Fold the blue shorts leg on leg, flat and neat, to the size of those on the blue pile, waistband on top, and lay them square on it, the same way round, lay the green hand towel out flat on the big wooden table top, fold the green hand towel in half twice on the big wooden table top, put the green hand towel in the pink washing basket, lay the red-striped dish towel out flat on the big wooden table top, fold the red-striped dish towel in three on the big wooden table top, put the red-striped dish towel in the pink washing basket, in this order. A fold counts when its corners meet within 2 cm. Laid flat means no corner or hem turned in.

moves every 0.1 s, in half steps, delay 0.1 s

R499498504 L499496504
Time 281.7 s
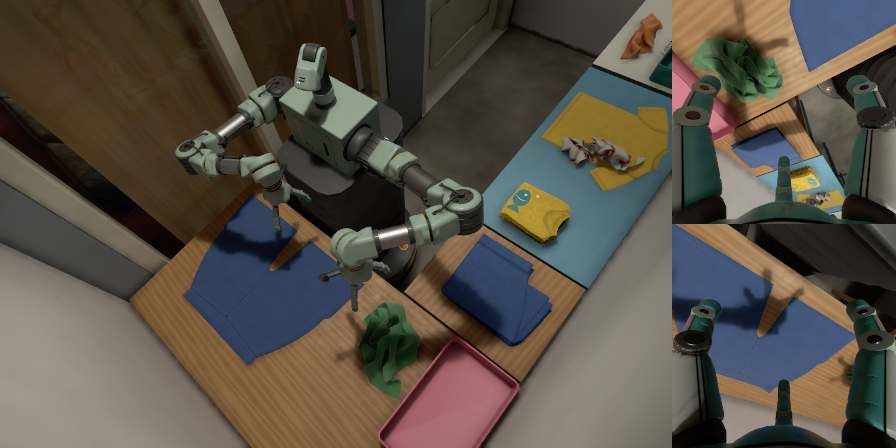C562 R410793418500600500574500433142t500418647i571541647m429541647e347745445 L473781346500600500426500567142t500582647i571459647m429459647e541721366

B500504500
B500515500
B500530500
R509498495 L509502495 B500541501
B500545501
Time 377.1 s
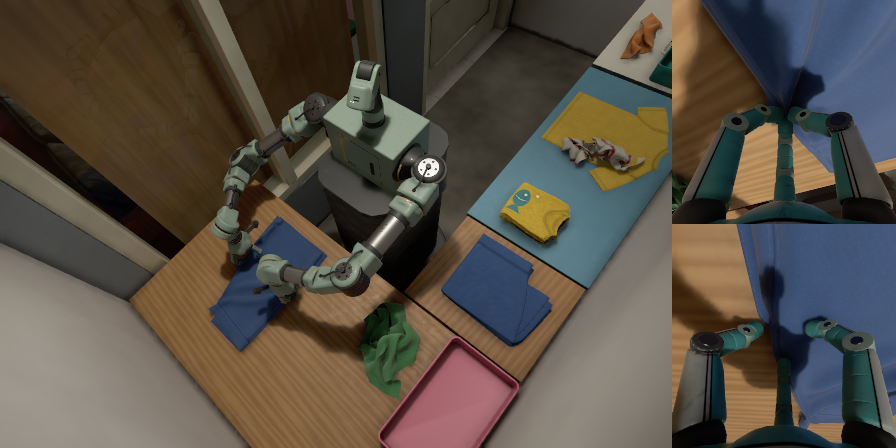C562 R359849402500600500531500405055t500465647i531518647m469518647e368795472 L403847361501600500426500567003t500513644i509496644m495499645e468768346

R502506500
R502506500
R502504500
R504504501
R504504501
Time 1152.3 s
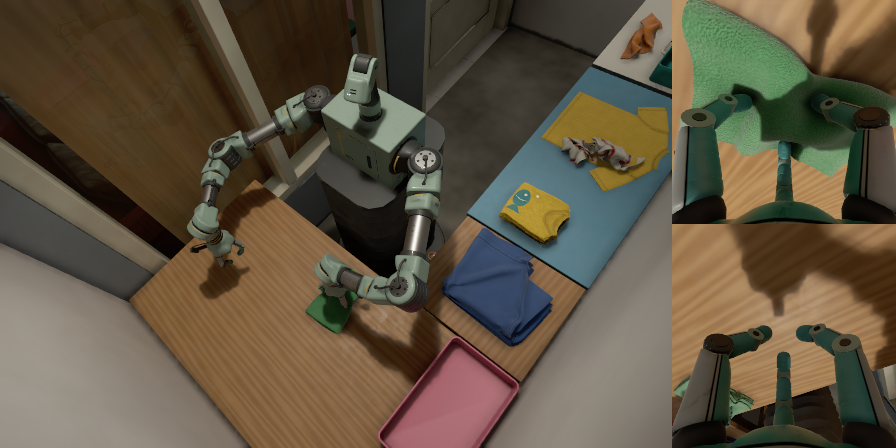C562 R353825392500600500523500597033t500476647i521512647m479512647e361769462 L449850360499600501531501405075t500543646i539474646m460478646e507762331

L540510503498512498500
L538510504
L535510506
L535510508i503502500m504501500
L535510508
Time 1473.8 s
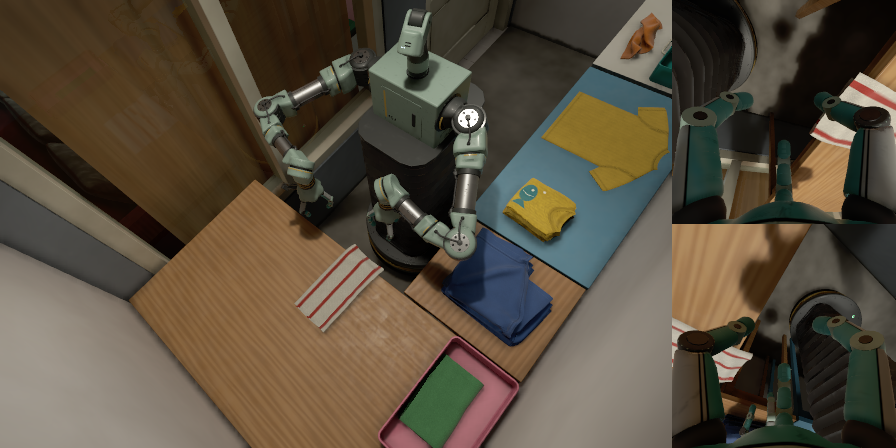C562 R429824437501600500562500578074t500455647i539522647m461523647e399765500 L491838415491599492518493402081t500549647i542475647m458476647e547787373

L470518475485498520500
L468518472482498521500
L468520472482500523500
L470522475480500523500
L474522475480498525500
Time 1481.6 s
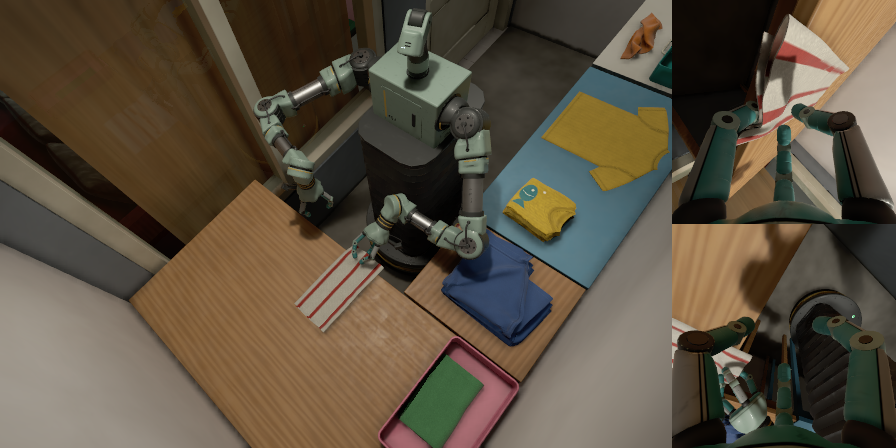C562 R429824437501600500562500578074t500455647i539522647m461523647e399765500 L467849391440559446536460416020t500517647i517490647m485491647e560810384

L505504505t500494500i495503500m505503500
L505504505t500494500i495503500m505503500
L505504505t500494499i494503499m505503499
L505504505t500494499i494503499m505503499
Lt500494499i494503499m505503499
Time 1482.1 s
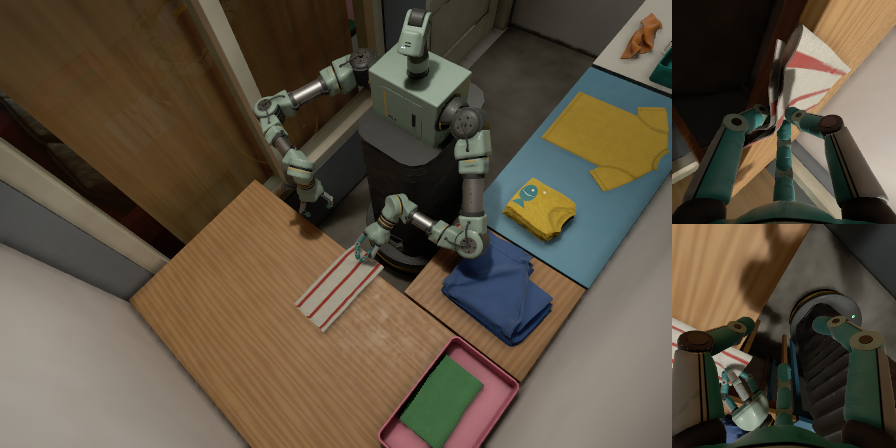C562 R429824437501600500562500578074t500455647i539522647m461523647e399765500 L468850392440559446536460416004t500509647i510494647m491495647e561811384

L503502505i494504499m505503499
Lt500497499i498502499m506503499
Lt500498498m507504498
Lt500491496i489507494m510506494
Lt500481489i475514483m522513483
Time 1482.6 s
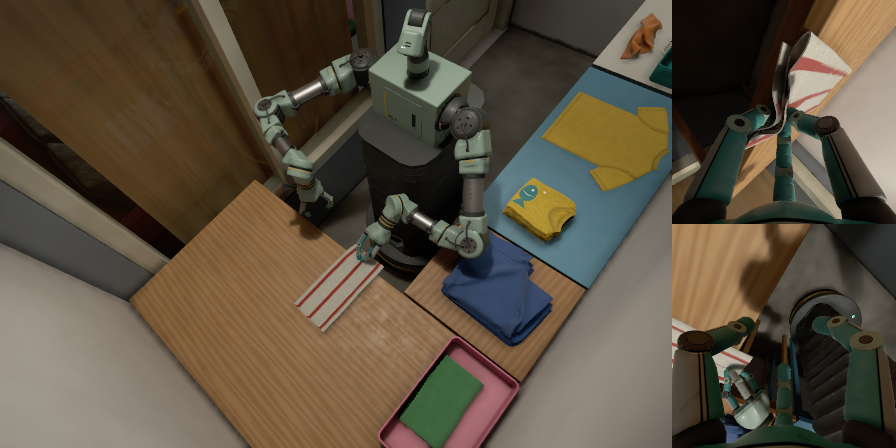C562 R429824437501600500562500578074t500455647i539522647m461523647e399765500 L468851393440559446536460416003t500508648i511494649m493496648e561811385

Lt500472482i465519471m531518471
Lt500471479i463521467m533518468
hold
hold
Lt500472480
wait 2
L500492500500500498500
L498484498503500496500
L495472495e487478484
L491464490505502495500e483472481
L488458488505502495500e481466479
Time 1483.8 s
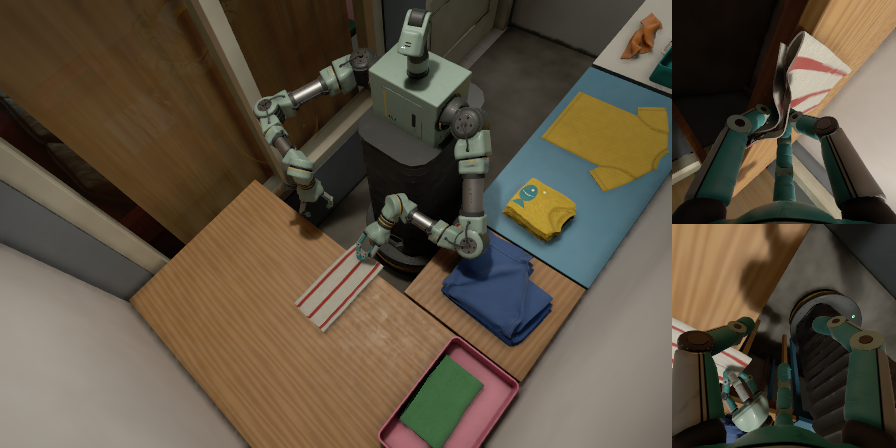C562 R429824437501600500562500578074t500455647i539522647m461523647e399765500 L468848392441560446536460416000t500506647i510494648m494497647e559809383

L484454485507502493500
L481452483507500493500
L479452480510500491500
L477454478510500491500
L476454476510500491500
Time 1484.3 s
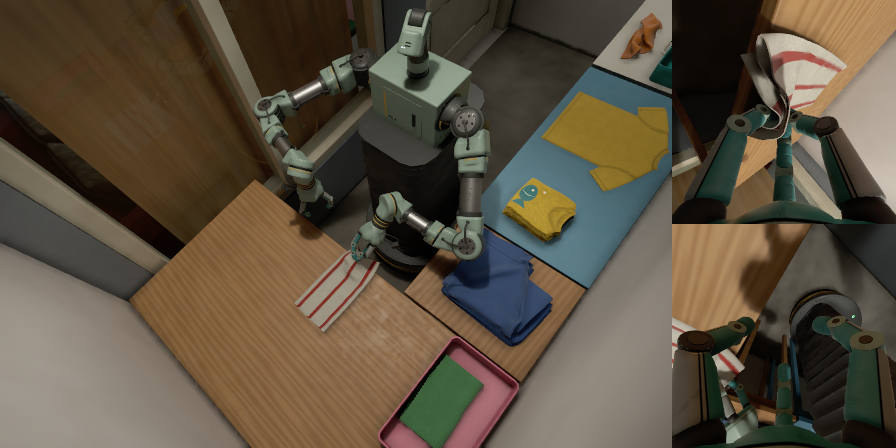C562 R429824437501600500562500578074t500455647i539522647m461523647e399765500 L464839388444566451533463413000t500506647i510494648m494497647e555801378

L474456475508500491500
L474456473508500491500
L474458473508500491500
L474458473510500491500
L474458473509500493500
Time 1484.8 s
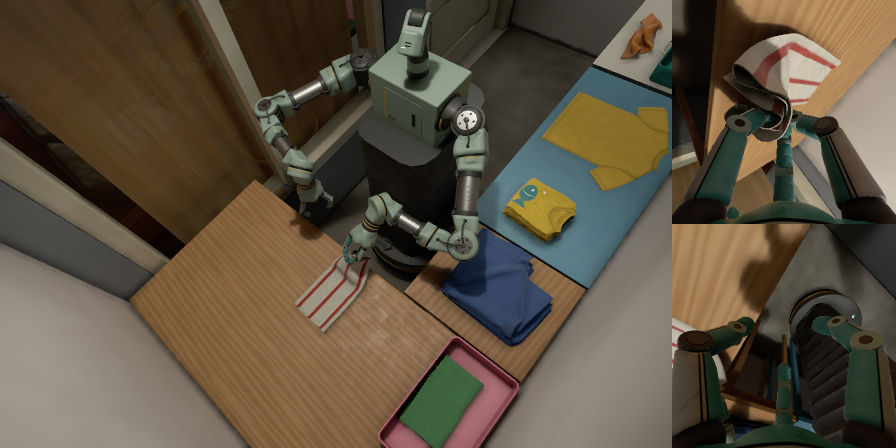C562 R429824437501600500562500578074t500455647i539522647m461523647e399765500 L458831382449573455530467411000t500506647i510494648m494497647e549792375

L474456473507500493500
L474458473508500491500
L474456473508500491500
L474458473510500491500
L474458475510500491500
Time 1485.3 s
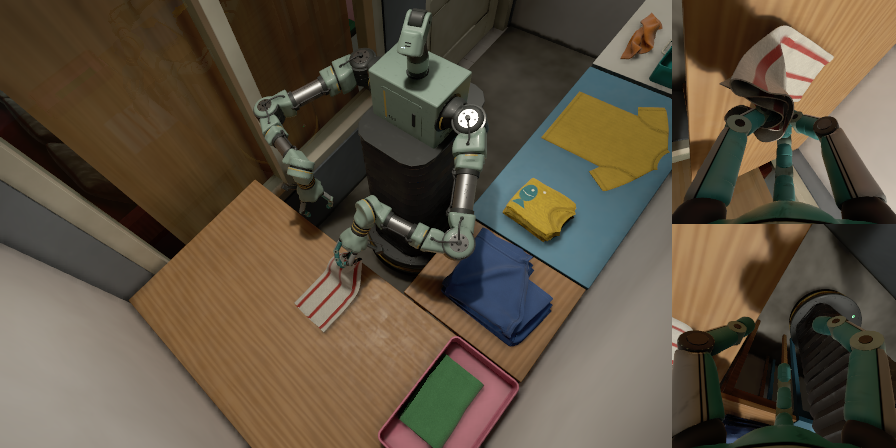C562 R429824437501600500562500578074t500455647i539522647m461523647e399765500 L452822376453579460529471409000t500506647i510494648m494497647e544783372

L476458476510500491500
L476456476510500491500
L474456473510500491500
L474458473510500491500
L474458473508500491500
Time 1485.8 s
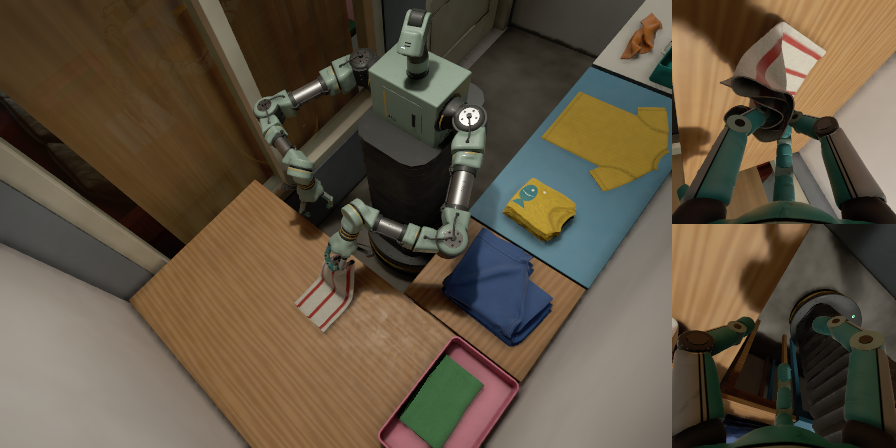C562 R429824437501600500562500578074t500455647i539522647m461523647e399765500 L447814370459585466527476407000t500506647i510494648m494497647e537774372

L474458473508500491500m532518469
L474458473508500491500
L474460473510500491500
L478462476507500493500
L479466480507500493500
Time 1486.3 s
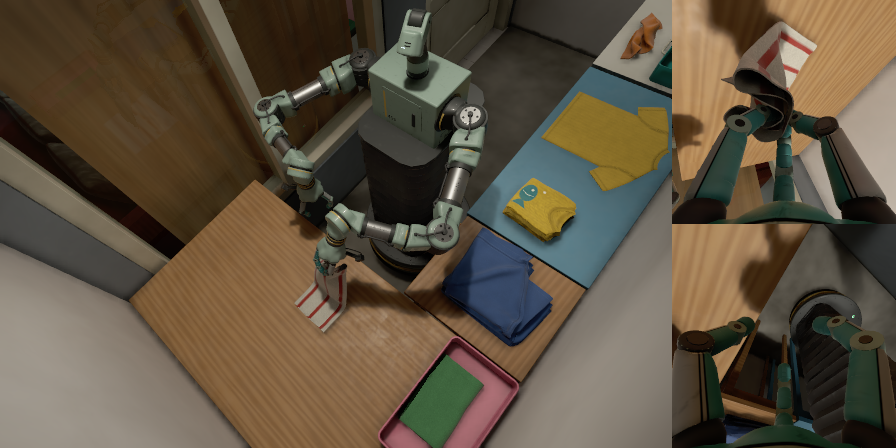C562 R429824437501600500562500578074t500455647i539522647m461523647e399765500 L441806364465589472525480405000t500506647i510494648m494497647e529767373

L484472485505500495500
L489480490
L495488493502500498500
hold
hold
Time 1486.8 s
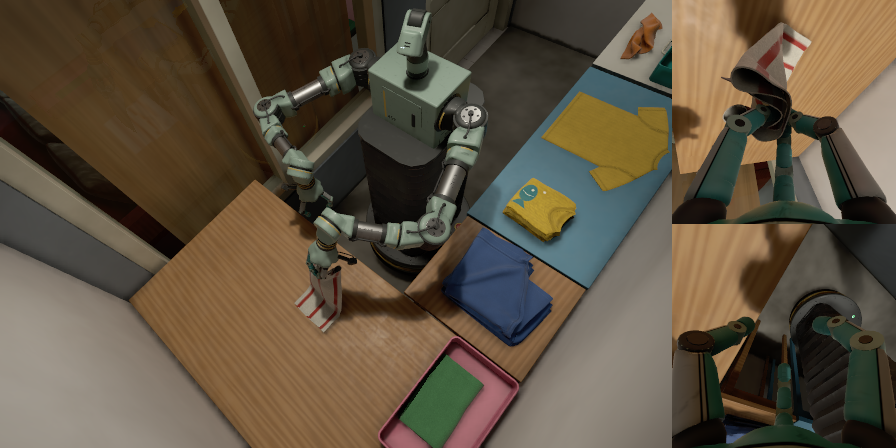C562 R429824437501600500562500578074t500455647i539522647m461523647e398765500 L438802361468591475524483405000t500506647i510494648m494497647e525764375

hold
hold
hold
L504496503
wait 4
R502490502e501496496 L502490502e491494505
R502478502e501484496 L502478502e491482505
R502460502e501468496 L502460502e493468505
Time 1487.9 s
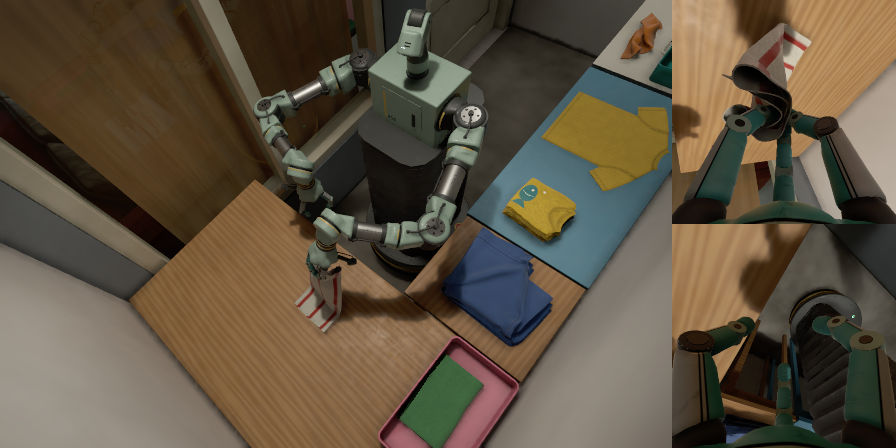C562 R429824437501600500562500578074t500455647i539522647m461523647e398764501 L438801361468591475524483405000t500506647i510494648m494497647e525762375

R502446500e501454496 L504446503e493454503
R502436500e501446496 L504436503e493446503
R502438500e501444496 L504436503e493444503
R502438502e501444496 L502436500e491446505
R502444502e500448498 L502442502e491446505
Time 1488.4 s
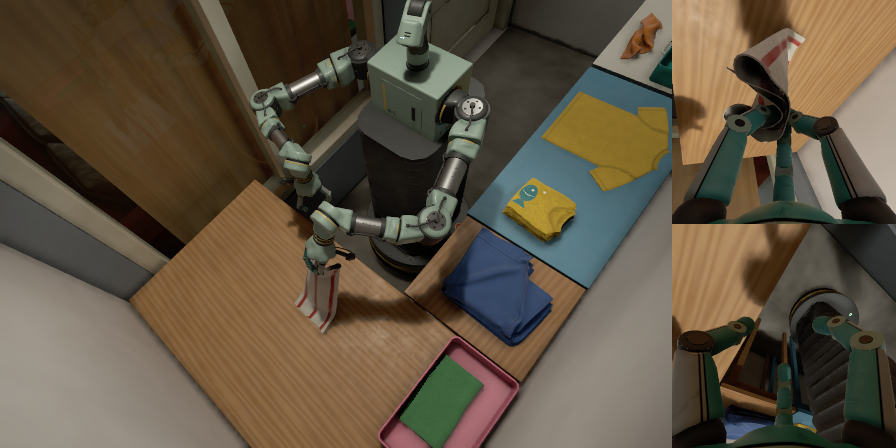C562 R429812437501600500562500578074t500455647i539522647m461523647e398752500 L438789361468591475525483405000t500506647i510494648m494497647e526751374

R502442502e500448498 L502442502e493446503
R502448502e501454496 L504448503e493450503
R502452502e503458496 L504450503e493456503
R502452502e503458496 L504452503e493456503
R502446500e503452496 L502446502e493452505
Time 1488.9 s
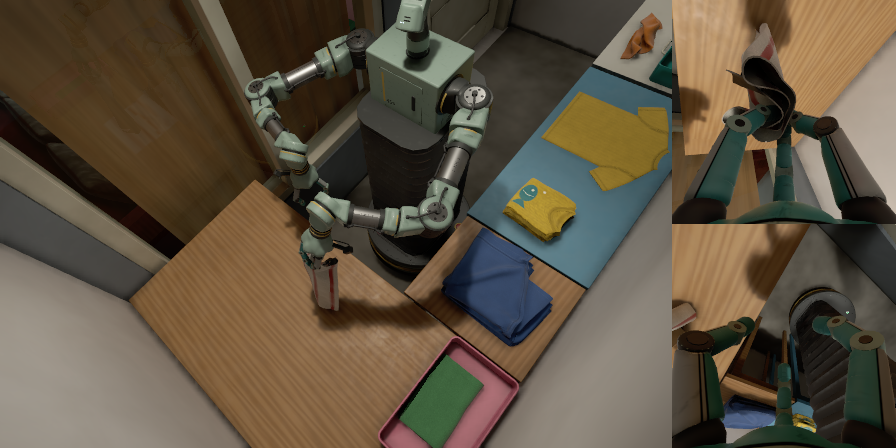C562 R429801437501600500562500578074t500455647i539522647m461523647e398743500 L438779361468591475524483405000t500506647i510494648m494497647e526742374

R502442500e503448496 L502442502e491446505
R502446502e503450496 L502446502e493448503
R502456502e502460498 L502456502e493456503
R502472502e503474496 L504470503
L504486503
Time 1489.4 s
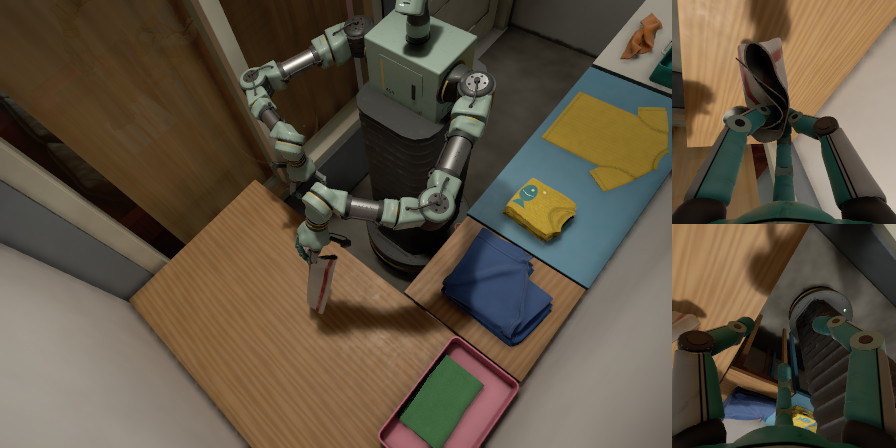C562 R429790437501600500562500578074t500455647i539522647m461523647e398730501 L438767361468591475524483405000t500506647i510494648m494497647e526729374

hold
hold
hold
hold
hold
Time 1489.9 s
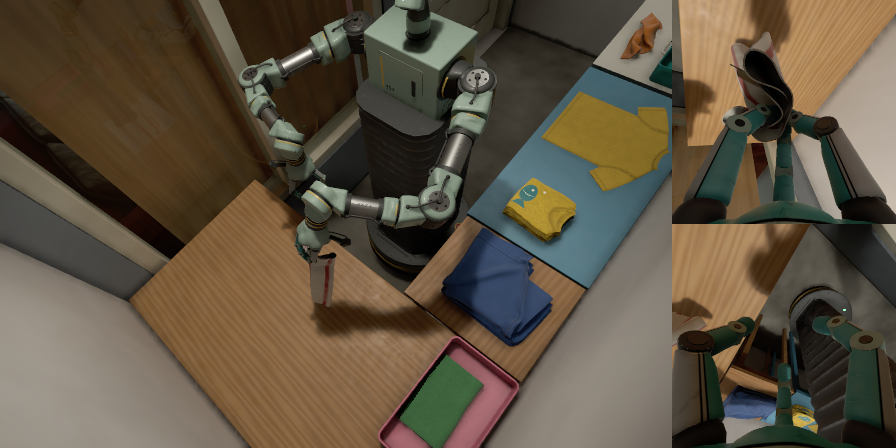C562 R429789437501600500562500578074t500455647i539522647m461523647e398730500 L438767361468591475524483405000t500506647i510494648m494497647e526729374

hold
hold
hold
hold
hold
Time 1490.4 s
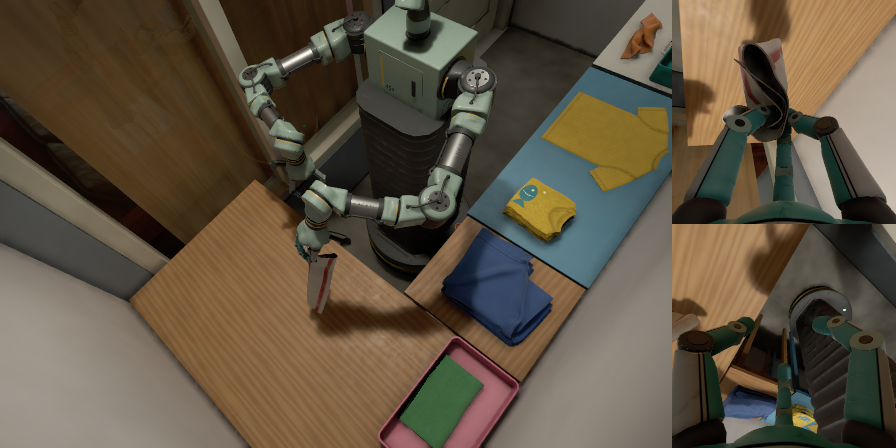C562 R429789437501600500562500578074t500455647i539522647m461523647e398730501 L438767361468591475524483405000t500506647i510494648m494497647e526728374

L502496502
hold
hold
hold
hold
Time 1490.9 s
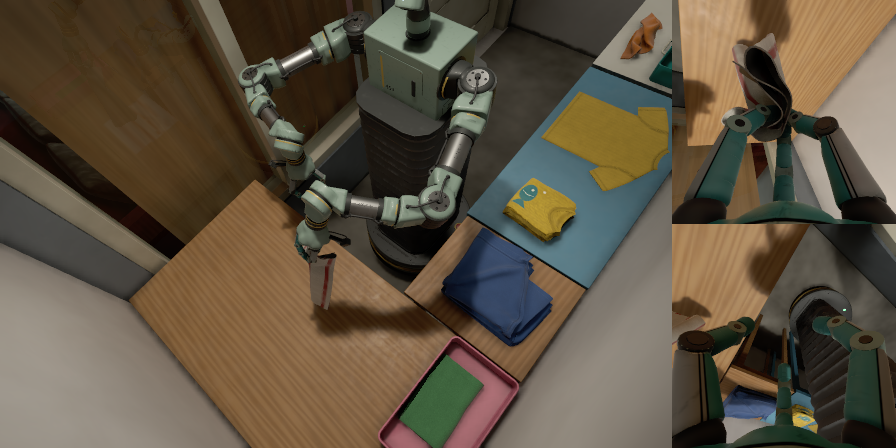C562 R429789437501600500562500578074t500455647i539522647m461523647e398730501 L438766361468591475524483405000t500506647i510494648m494497647e526728374

hold
hold
hold
hold
hold
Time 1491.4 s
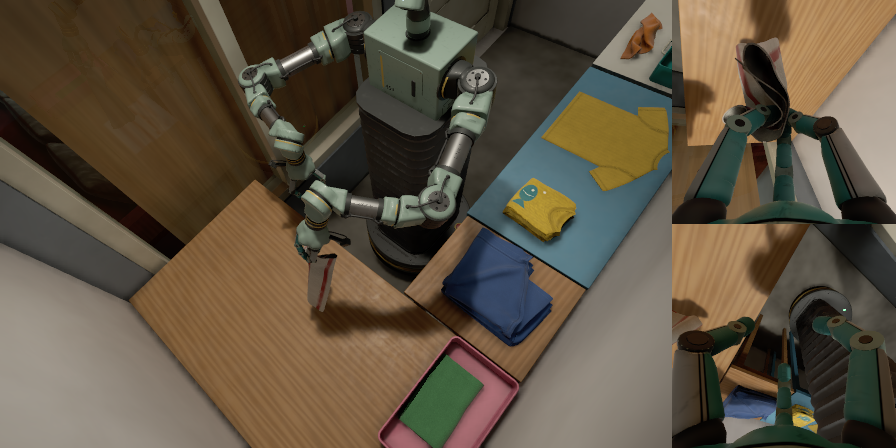C562 R429789437501600500562500578074t500455647i539522647m461523647e398730501 L438766361468591475524483405000t500506647i510494648m494497647e526728374

hold
hold
hold
hold
hold
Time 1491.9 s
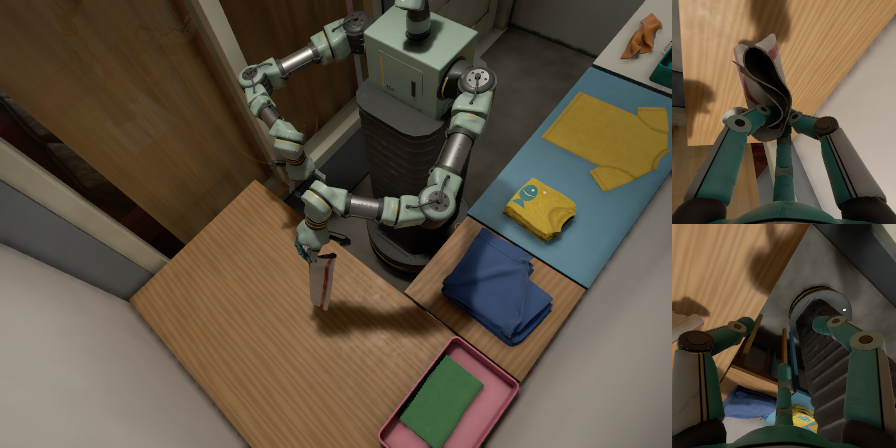C562 R429789437501600500562500578074t500455647i539522647m461523647e398730501 L438766361468591475524483405000t500506647i510494648m494497647e526728374

hold
hold
hold
hold
hold
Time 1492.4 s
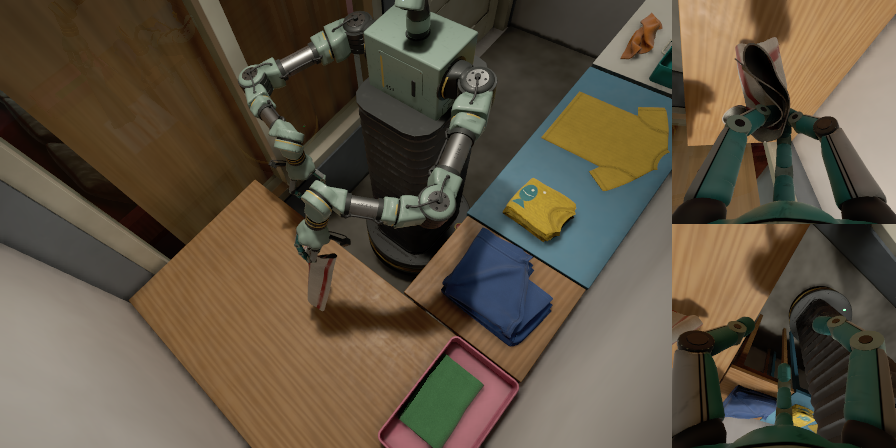C562 R429789437501600500562500578074t500455647i539522647m461523647e398730501 L438766361468591475524483405000t500506647i510494648m494497647e526728374

B501500500
B505500500
B512500500
B520501500
B527501500
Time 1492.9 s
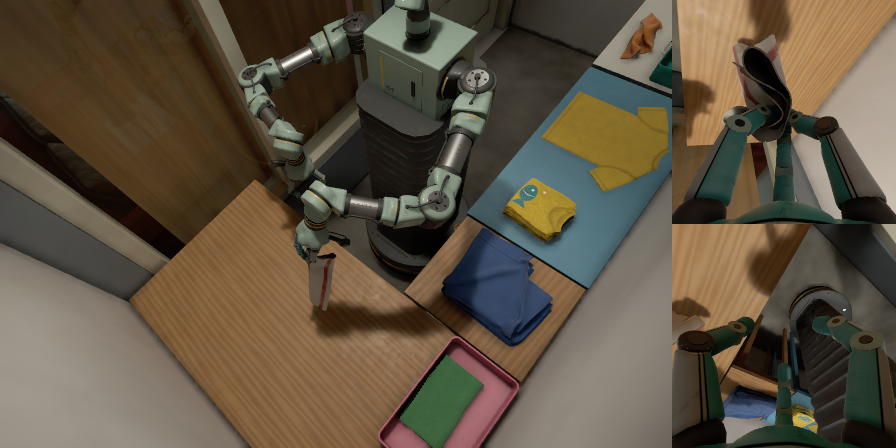C562 R428788435500600499562500578074t500455647i539522647m461523647e396730497 L436766359468591475524483405000t500506647i510494648m494497647e523729371

B534501500
B539501500
B544501500
B547501500
B549502500
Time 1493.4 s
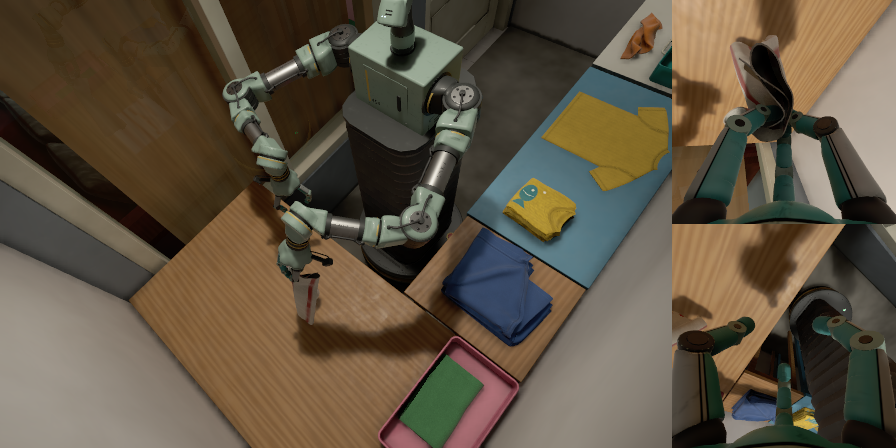C562 R414789420501600500562500578074t500455647i539522647m461523647e382730482 L423767344468591475524483405000t500506647i510494648m494497647e509729356

B550502500
B550502500
B549501500
B546501500
B543501500
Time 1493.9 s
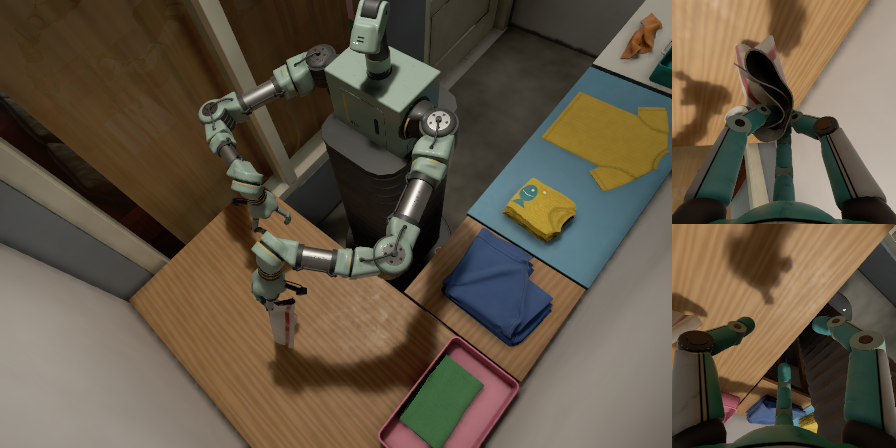C562 R397789401501600500562500578074t500455647i539522647m461523647e365730463 L406767325468591476524483405000t500506647i510494648m494497647e493728337

B538501500
B532501500
B526501500
B519501500
B511500500
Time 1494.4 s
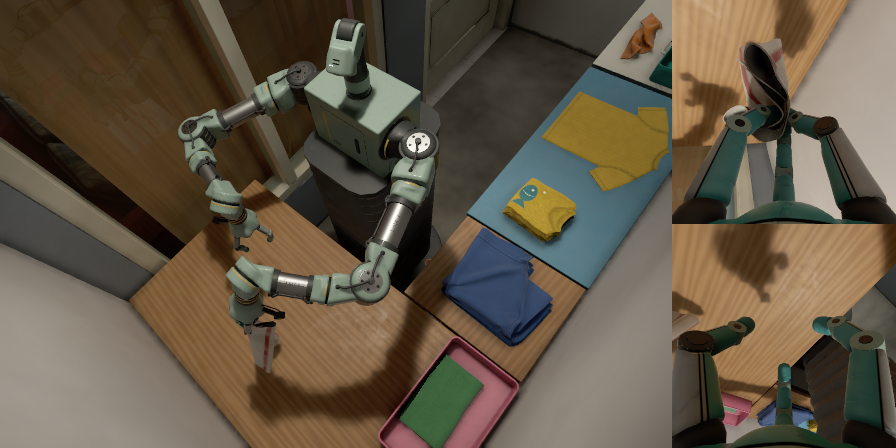C562 R386789388501600500562500578074t500455647i539522647m461523647e355730452 L395767312468591476524483405000t500506647i510494648m494497647e483728325

hold
hold
hold
hold
hold
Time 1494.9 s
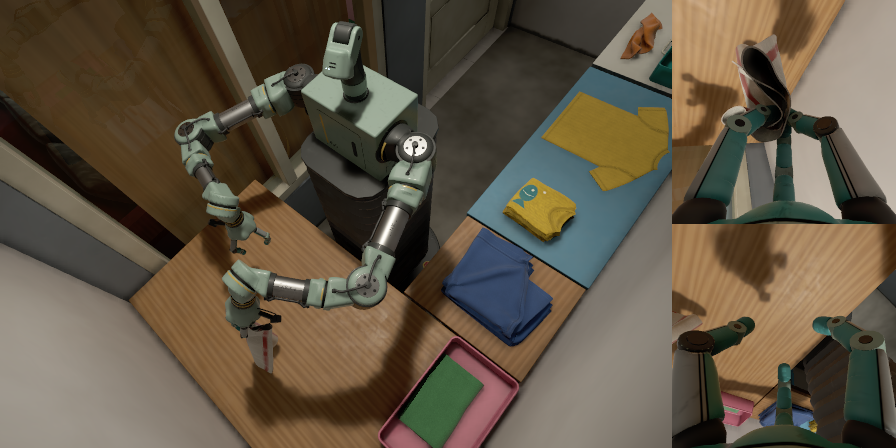C562 R385789388500600499562500578074t500455647i539522647m461523647e354730451 L394766312468591475524483405000t500506647i510494648m494497647e482728325

hold
hold
hold
hold
hold
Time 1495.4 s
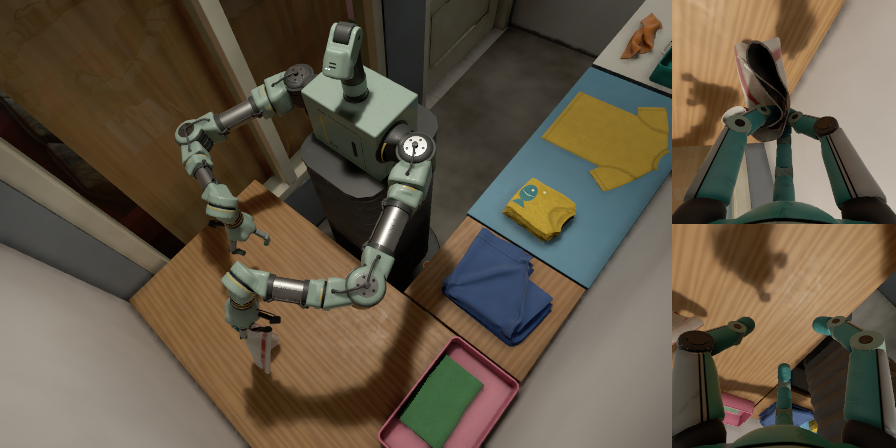C562 R385789387501600500562500578074t500455647i539522647m461523647e354730451 L394767311468591476524483405000t500506647i510494648m494497647e482728325

hold
hold
hold
hold
hold
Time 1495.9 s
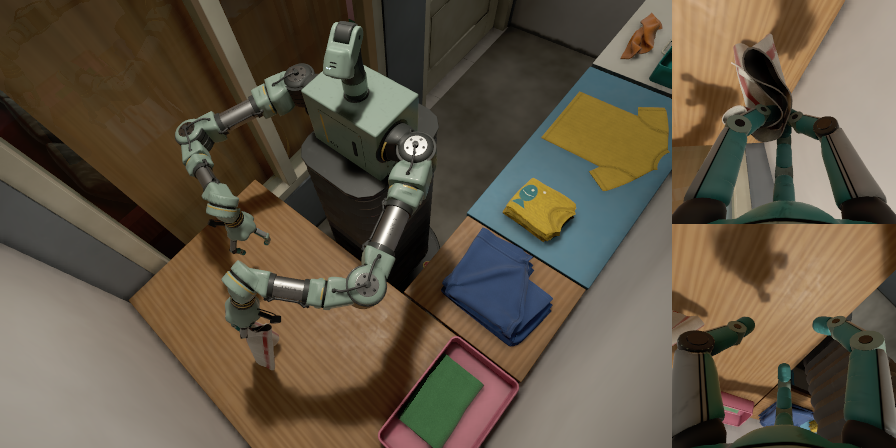C562 R385789387501600500562500578074t500455647i539522647m461523647e354730451 L394766311468591475524483405000t500506647i510494648m494497647e482728325

hold
hold
hold
hold
hold
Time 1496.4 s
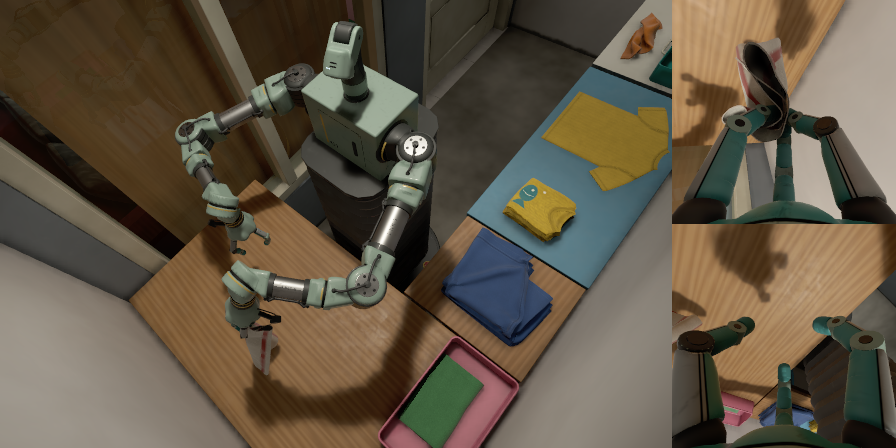C562 R385789387501600500562500578074t500455647i539522647m461523647e354730451 L394766311468591475524483405000t500506647i510494648m494497647e482728325

hold
hold
hold
hold
hold
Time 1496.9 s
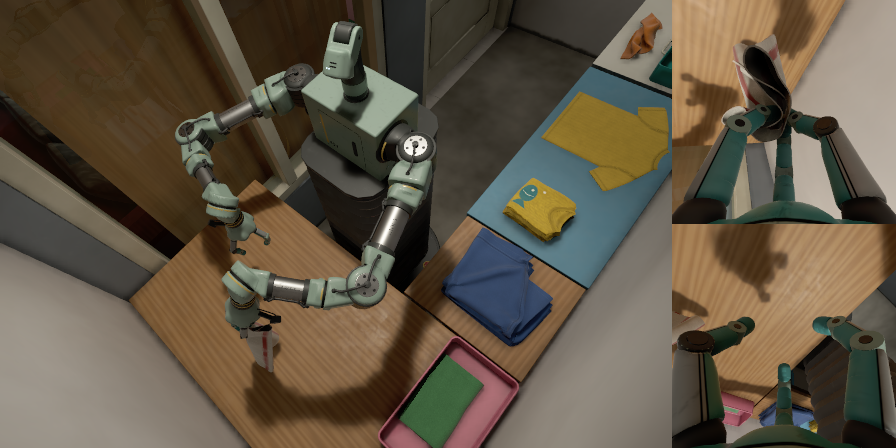C562 R385789387501600500562500578074t500455647i539522647m461523647e354730451 L394766311468591475524483405000t500506647i510494648m494497647e482728325

hold
hold
hold
hold
hold
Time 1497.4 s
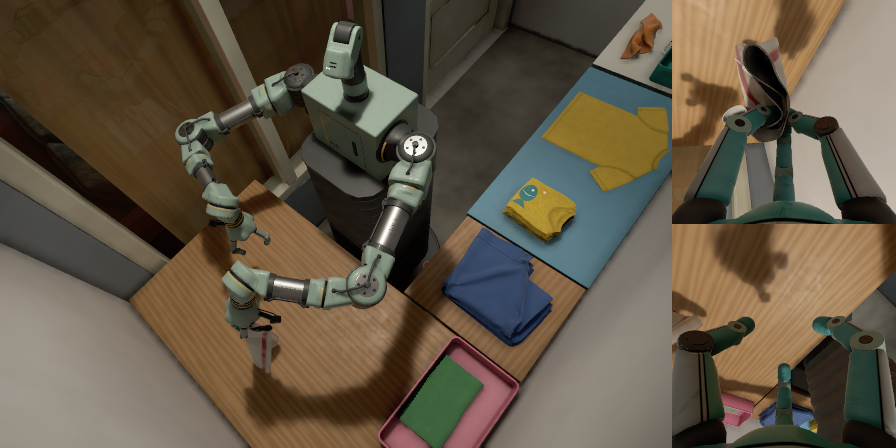C562 R385789387501600500562500578074t500455647i539522647m461523647e354730451 L394766311468591475524483405000t500506647i510494648m494497647e482728325

hold
hold
hold
hold
hold
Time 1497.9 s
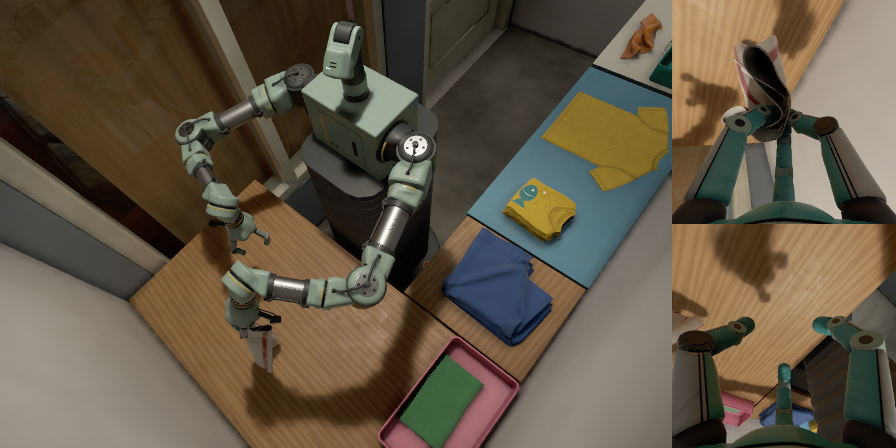C562 R385789387501600500562500578074t500455647i539522647m461523647e354730451 L394766311468591475524483405000t500506647i510494648m494497647e482728325

L509494495498500502500
L514492488
L524490476495498505500
L530488467495498505500
L540484456492496509500
L543482448490496509500
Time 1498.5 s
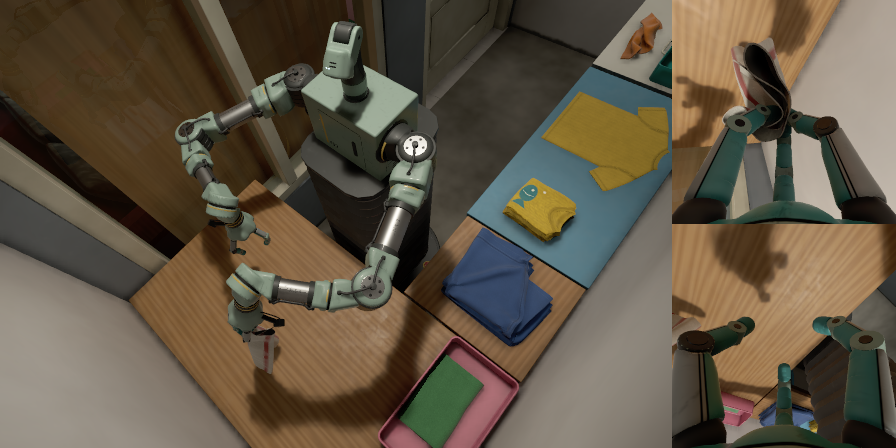C562 R385789387501600500562500578074t500455647i539522647m461523647e354730451 L397765306466590473526481405000t500506647i510494648m494497647e487729322

L547482447490498509500
L548482445488498508500
L547482447488498510500
L545484447488496510500
L545486447490496511500
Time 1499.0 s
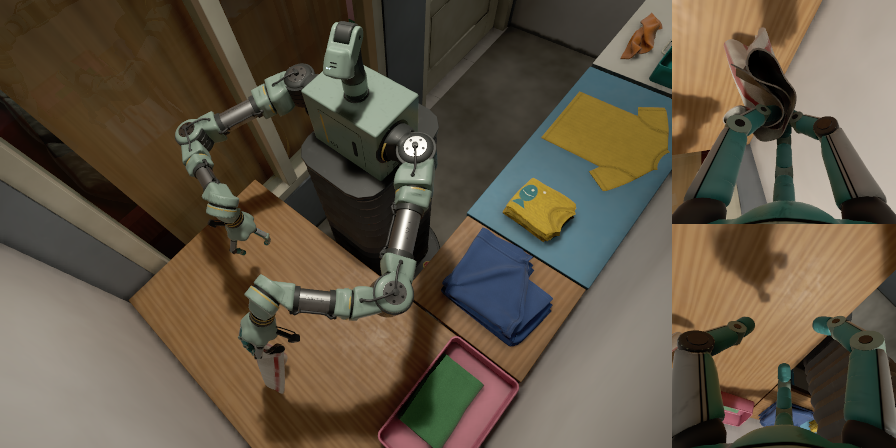C562 R385789387501600500562500578074t500455647i539522647m461523647e354730451 L407762294460585465529475408000t500506647i510494648m494497647e500730319

L548486445490496509500
L547486447490496509500
L547486447488496508500
L547490447488496510500
L547490447488496510500
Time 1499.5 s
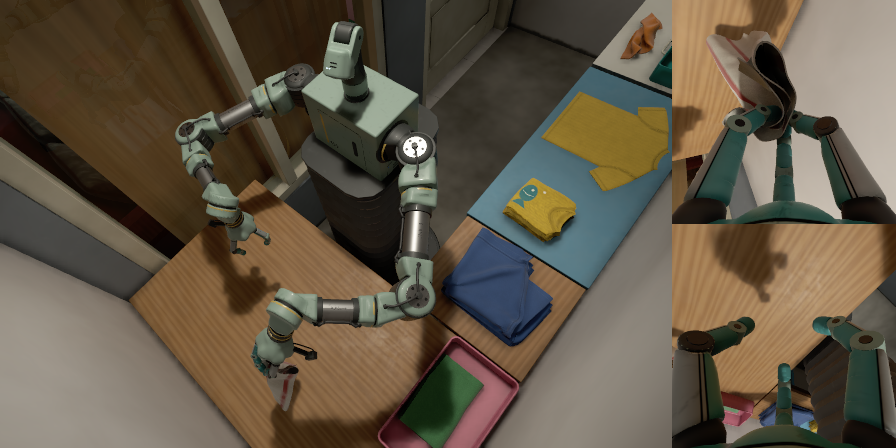C562 R385789387501600500562500578074t500455647i539522647m461523647e354730451 L417759281456579457534471411000t500506647i510494648m494497647e511732318

L549492447490498511500
L549492449490498509500
L549494447490496509500
L547494447491496507500
L547494447491496507500
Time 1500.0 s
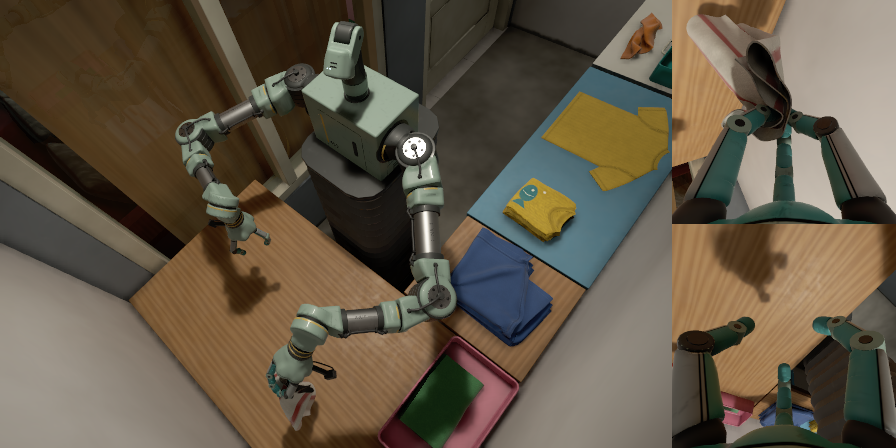C562 R385789387501600500562500578074t500455647i539522647m461523647e354730451 L427758269452572451538467414000t500506647i510494648m494497647e522735318

L547492447491496507500
L549494449490496509500
L549496449490496509500
L551494448490494509500
L549494447491494507500
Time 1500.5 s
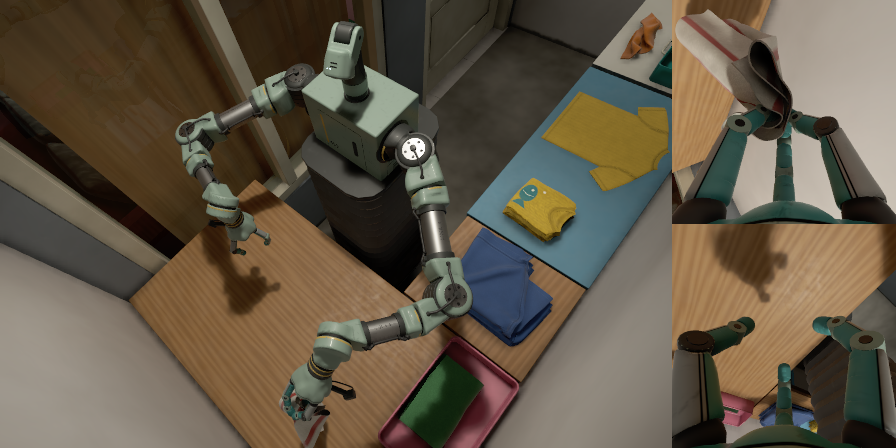C562 R385789387501600500562500578074t500455647i539522647m461523647e354730451 L438758256449566445542463417000t500506647i510494648m494497647e530736319

L549494447489494506500
L549496449489496506500
L549496449491496507500
L549496449491496507500
L549494449491496507500
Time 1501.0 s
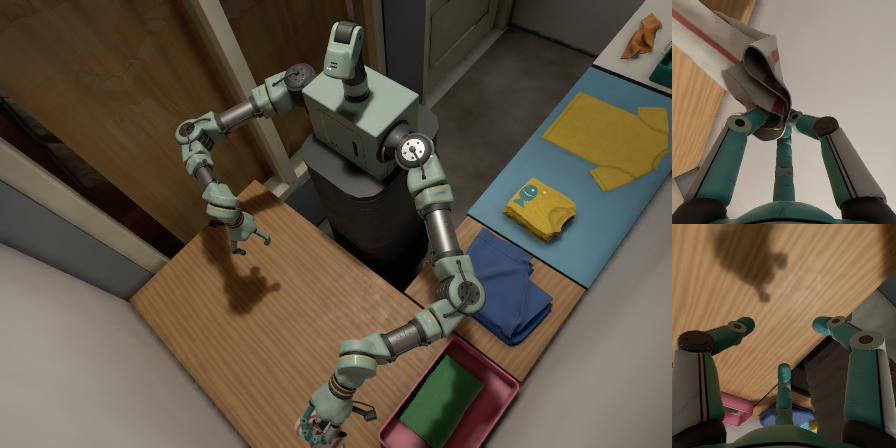C562 R385789387501600500562500578074t500455647i539522647m461523647e354730451 L448757244449560439547460421000t500506647i510494648m494497647e536737320

L549496451491496507500
L547496451490496509500
L549498451490496509500
L549502451489496506500
L546508453489496506500
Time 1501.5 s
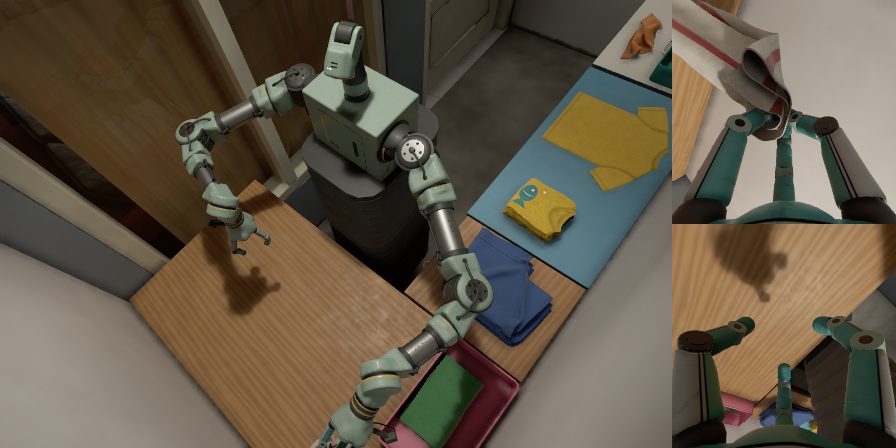C562 R385789387501600500562500578074t500455647i539522647m461523647e354730451 L459757232447553433552458426000t500506647i510494648m494497647e540738321

L544516453491496507500
L544522453491496507500
L546526453491496505500
L544528455491498505500
L541530460491498505500
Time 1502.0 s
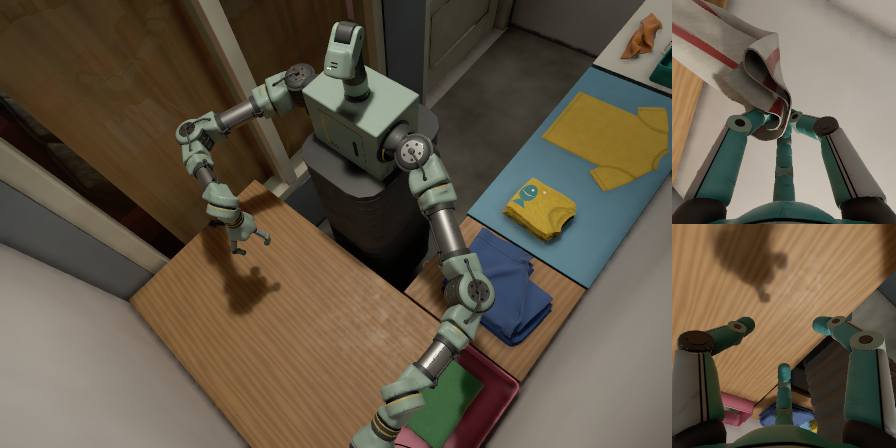C562 R385789387501600500562500578074t500455647i539522647m461523647e354730451 L469762221447546429555455430000t500506647i510494648m494497647e540741321

L536528466491498505500
L529520474493496505500
L521512481495498503500
L512506492
hold
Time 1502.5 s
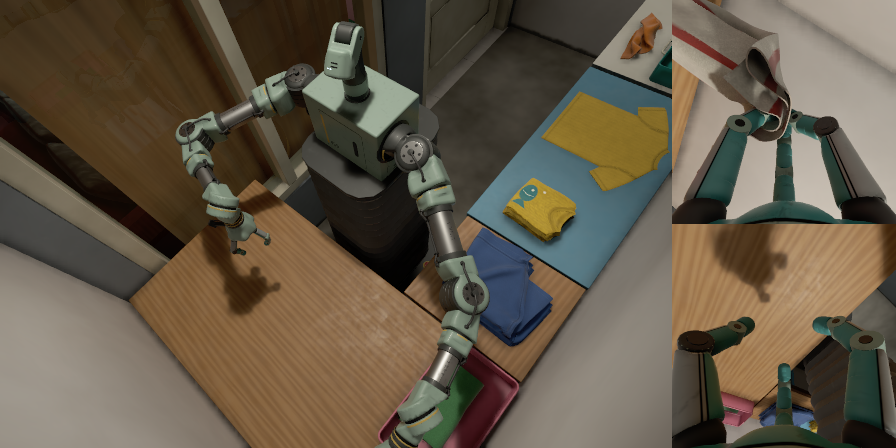C562 R385789387501600500562500578074t500455647i539522647m461523647e354730451 L476768213446541426557453433000t500506647i510494648m494497647e537743321

hold
hold
hold
hold
L499494508
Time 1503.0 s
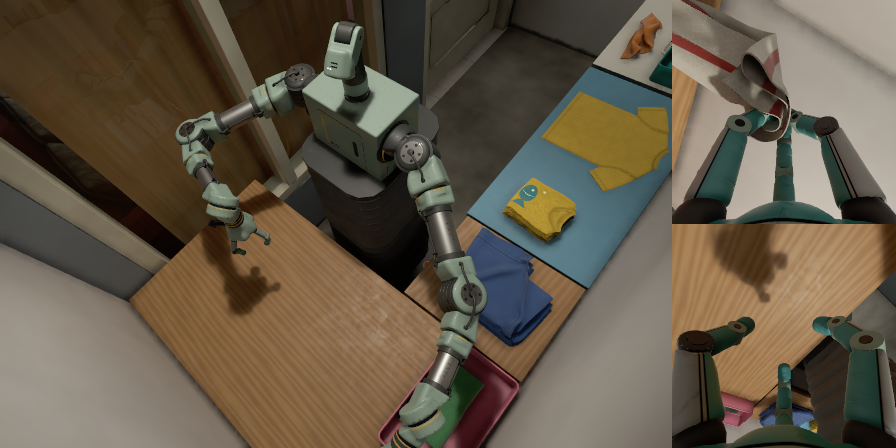C562 R385789387501600500562500578074t500455647i539522647m461523647e354730451 L476768213446541426557453433000t500506647i510494648m494497647e537743321

L496492510
hold
hold
hold
hold
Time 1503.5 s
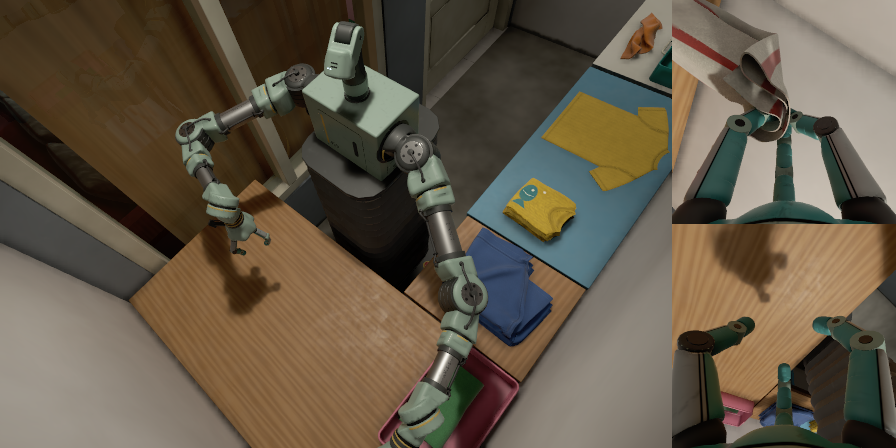C562 R385789387501600500562500578074t500455647i539522647m461523647e354730451 L476768213446541426557453433000t500506647i510494648m494497647e537743321

hold
hold
hold
hold
hold
